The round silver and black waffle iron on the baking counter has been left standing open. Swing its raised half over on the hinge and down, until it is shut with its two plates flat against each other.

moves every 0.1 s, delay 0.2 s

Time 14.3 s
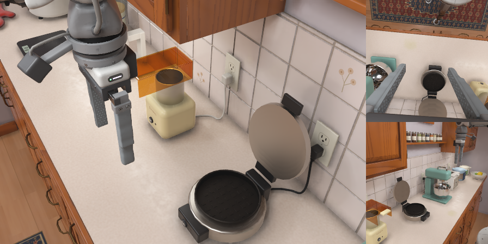C542 R476602356500600500447500585080e393551338

hold
R504502506501500499500
R510504514502500497500
R518508525504500494500
R524511533505500491500
R531514540507500489500
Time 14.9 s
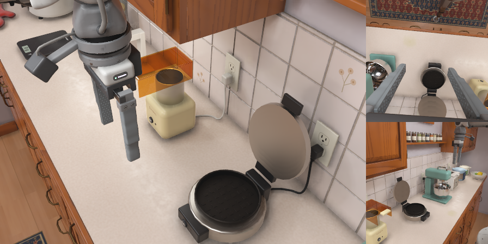C542 R478603359502600502447500585080e394551339

R537516545508500488500
R540517547508500488500
R541517546508500487500
R542517545508500487500
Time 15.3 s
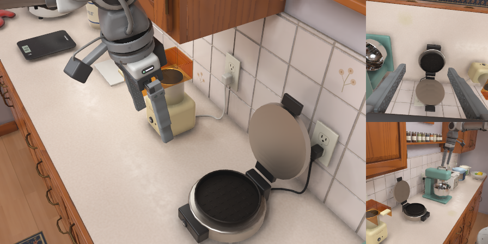C542 R491609375517598511448500585080e399552341

R543518544508500487500
R545518543508500487500
R546518542509500487500
R546518540509500487500
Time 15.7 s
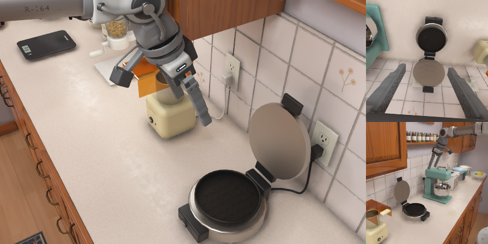C542 R508616392533592520448500585080e407555346

R546519540509500486500
R547519539508500486500
R547519538508500487500
R548520536508500487500
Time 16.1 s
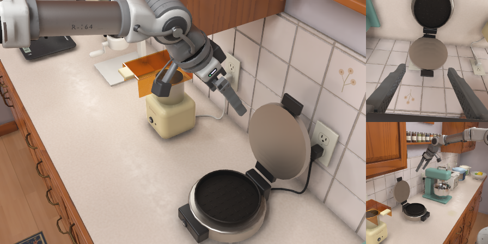C542 R526623408548583530447500585080e418560352

R548521535508500487500
R545521531507500488500
R541521527506500491500
R533519521504500494500
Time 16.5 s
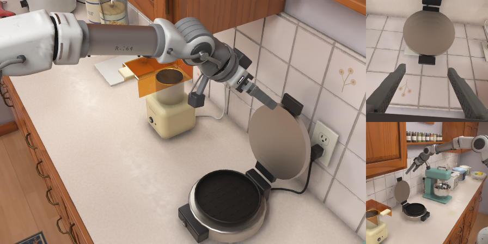C542 R545631422561570537448500585080e430569359

R524515515
R515510509
hold
hold
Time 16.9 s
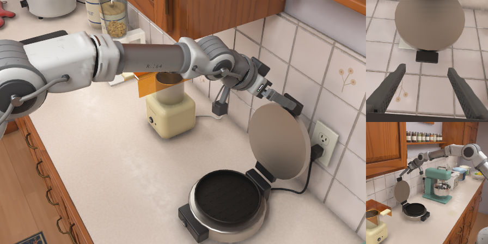C542 R557638430565564540447500585080e441580364

hold
hold
R507507504
R513514509
R520522514
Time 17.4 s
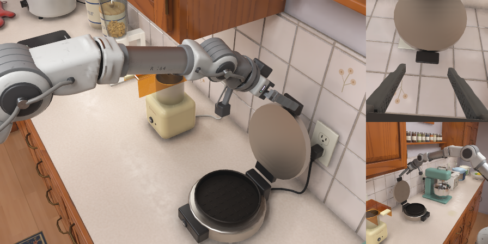C542 R558639430565564540448500585080e442582365

R523524516
R520522514
R516517511
R510509507
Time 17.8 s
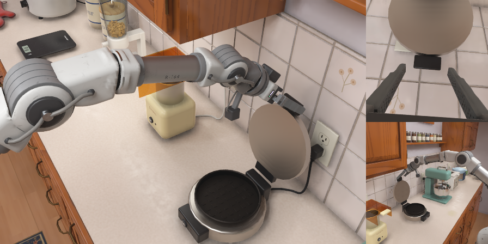C542 R565646435565564540448500585080e449593369

R506505504
hold
hold
R500500500
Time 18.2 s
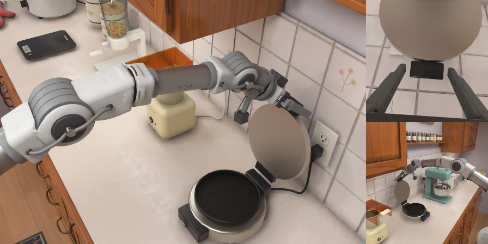C542 R570651438565564540448500585080e453602372

R500500500500500500472
hold
hold
hold
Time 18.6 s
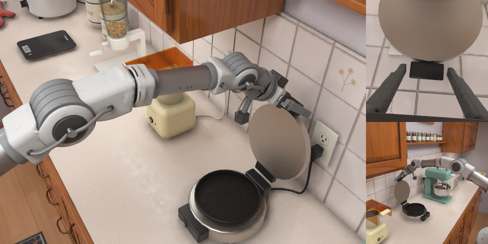C542 R570651438565564540448500585070e453602372

hold
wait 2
R500500500500500500490
hold
hold
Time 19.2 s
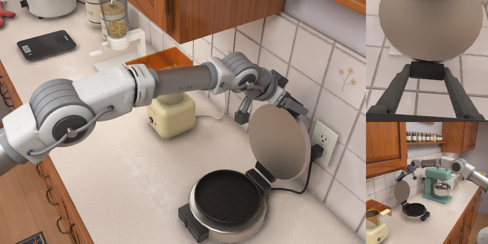C542 R570651438565564540448500585060e453602372

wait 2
R494499496
R486498491
R475498484
R465498478
R456502472
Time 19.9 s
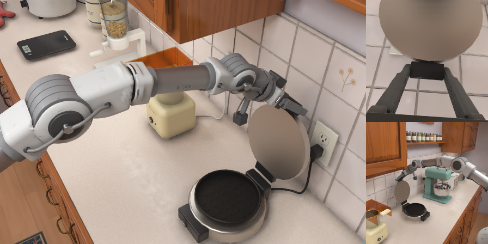C542 R568651437566563541447500585060e451598371

R450506468
R449513467
R450518468
R451524469
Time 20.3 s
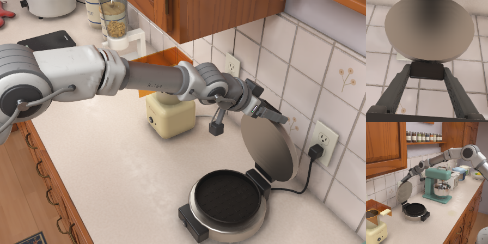C542 R553650428567562541447500585060e441580363

R453529470
R455535472
R459539474
R462545476
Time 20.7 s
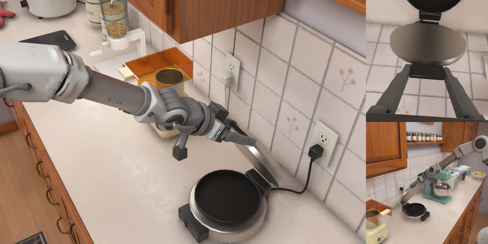C542 R534657416566562541447500585060e432569353

R465548478
R469552481
R474554484
R480553487
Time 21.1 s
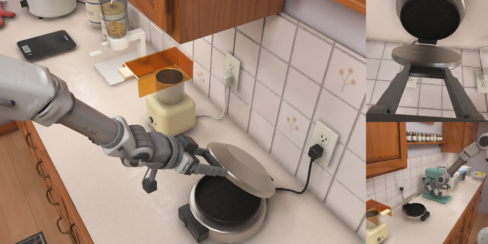C542 R519672406566563541448500585060e432568348

R485548491
R490540494
R494533496
R496525498
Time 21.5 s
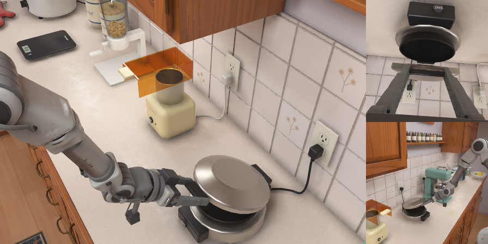C542 R511692401566563541448500585060e441575349

R498519499
R499513499
R499510500
R500508500
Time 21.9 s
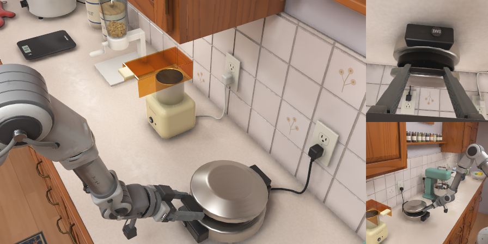C542 R509702400566563541448500585060e447582351

R500506500
R500504500
R500504500
R500504500
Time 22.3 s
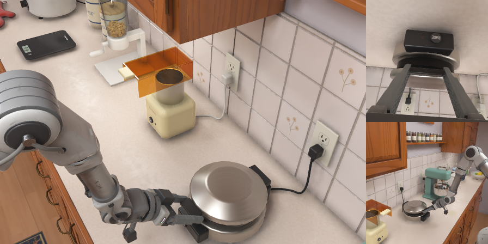C542 R508705400566564541448500585060e449584351

R500504500
R500504500
R500505500
R500505500
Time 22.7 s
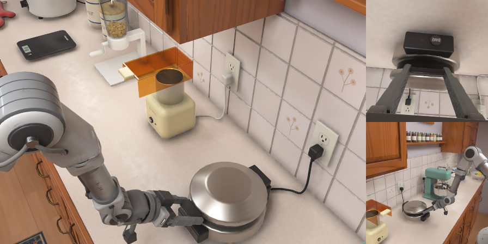C542 R508706400566564541448500585060e450585352

R500506500
hold
hold
R500505500499500501520
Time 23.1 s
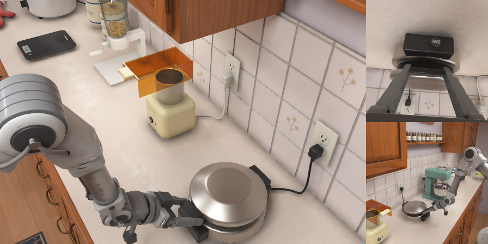C542 R508707400566563541448500585060e450586352

R500504500
hold
R499496500
R495491496
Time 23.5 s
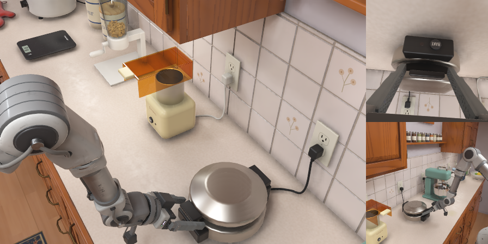C542 R508708400565564540448500585080e450586352

R490485493
R485474490
R482464489
R483455490
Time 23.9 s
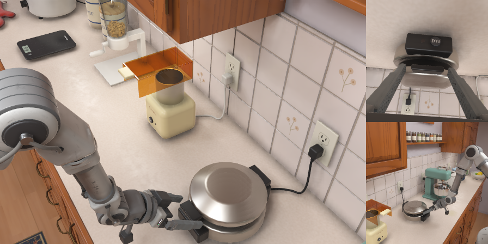C542 R506704398565564540448500585080e448583351

R486452491
R491457495
R495468497
R498483499
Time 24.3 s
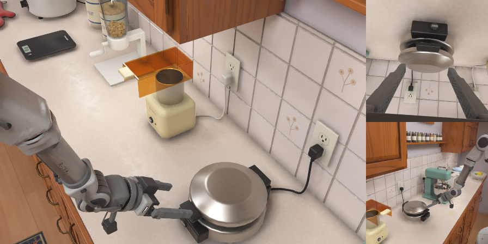C542 R499686394565564540448500585080e434569347

hold
R500500500
hold
hold
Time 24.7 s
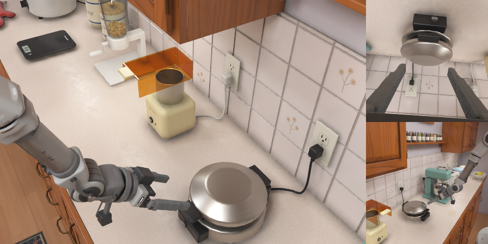C542 R498680394565564540448500585080e426563344

hold
hold
hold
hold
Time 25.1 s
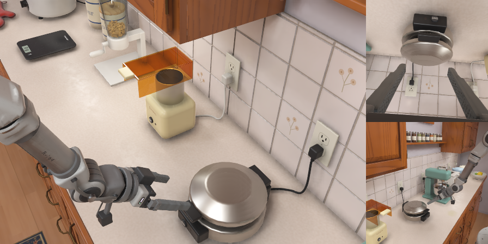C542 R498680394565564540448500585080e426563344

hold
hold
hold
hold
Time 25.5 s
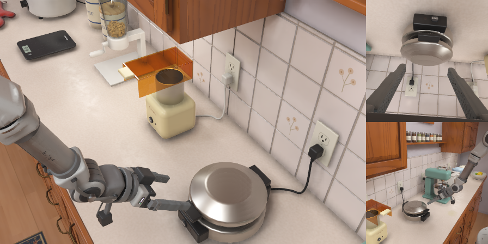C542 R498680394565564540448500585080e426563344

done
